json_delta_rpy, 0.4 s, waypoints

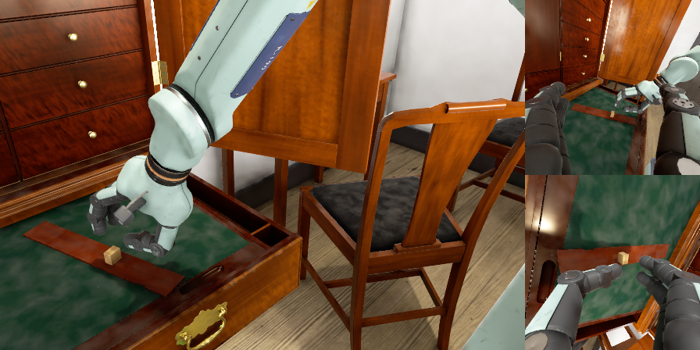R 651 90 866, 46 14 -88, 83 28 48, 27, tips 0 5 167, 15 54 178, -15 54 178. L 672 331 1051, 37 -92 -7, -88 -38 30, 152, tips 0 92 177, 15 -91 178, -15 -91 178. Camera 114 333 1305, 62 -61 -49, -70 -71 1

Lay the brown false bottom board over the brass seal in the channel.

{"right": {"position": {"x": 30.7, "y": 10.5, "z": -53.1}, "rotation": {"roll": 0.4, "pitch": 0.0, "yaw": 0.0}, "thumb": {"thumb_x": 0.0, "thumb_y": 0.1, "thumb_z": 0.0}, "index": {"index_x": 0.0, "index_y": 0.4, "index_z": 0.0}, "middle": {"middle_x": 0.0, "middle_y": 0.4, "middle_z": 0.0}}, "left": {"position": {"x": 0.0, "y": -0.2, "z": 0.1}}}
